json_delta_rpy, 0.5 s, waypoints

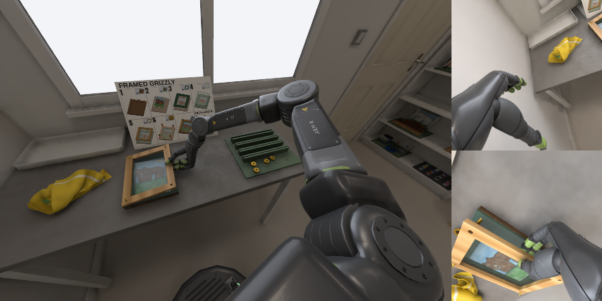R 545 -120 54, 23 91 -33, -14 -30 -94, 3, tips 14 38 124, 24 56 125, 6 57 126, -10 43 56, -22 42 51. L 298 407 348, 0 0 -100, -100 0 0, 96, tips 15 12 123, 21 -106 124, 4 -106 125, -13 -107 122, -28 -104 102. Base. Head -36 41. Camera 109 -49 540, 55 -45 -71, -59 -81 6

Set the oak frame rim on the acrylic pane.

{"right": {"position": {"x": 0.1, "y": -0.3, "z": 1.2}, "rotation": {"roll": -4.7, "pitch": 1.4, "yaw": 0.3}, "grip": 0.00, "thumb": {"thumb_x": -1.0, "thumb_y": 0.0, "thumb_z": 0.0}, "index": {"index_x": 0.0, "index_y": -0.9, "index_z": 0.0}, "middle": {"middle_x": 0.0, "middle_y": -0.9, "middle_z": 0.0}, "ring": {"ring_x": -0.3, "ring_y": -0.5, "ring_z": 0.5}, "little": {"little_x": 0.7, "little_y": -0.9, "little_z": 0.8}}, "left": {"position": {"x": -0.1, "y": -0.3, "z": 0.2}}, "base": {"forward": 0.0, "left": 0.1, "turn_left": 0.0}}
